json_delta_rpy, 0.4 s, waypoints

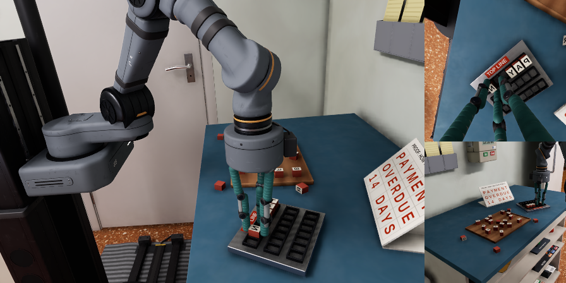R 499 -235 39, 0 0 -100, 45 89 0, 26. Base. Camera 458 -711 424, -6 92 -39, 100 2 -9

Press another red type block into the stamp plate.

{"arm": {"position": {"x": 0.0, "y": -0.1, "z": 2.0}, "rotation": {"roll": 0.4, "pitch": 0.1, "yaw": 0.1}, "grip": 0.00}, "base": {"forward": 0.0, "left": 0.1, "turn_left": 0.0}}
